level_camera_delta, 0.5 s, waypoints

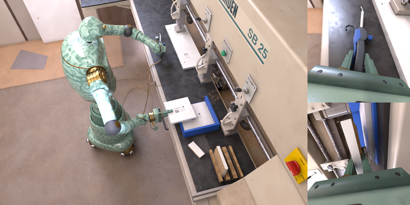R 62 1410 909, 96 0 26, 0 100 -2, 18. L -2 1457 1576, 7 71 71, 100 0 -10, 33. Base. Camera 2379, -3 82 58, 100 4 0

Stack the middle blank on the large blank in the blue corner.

R521495451503503500482 L500504500500500500491 B500500500
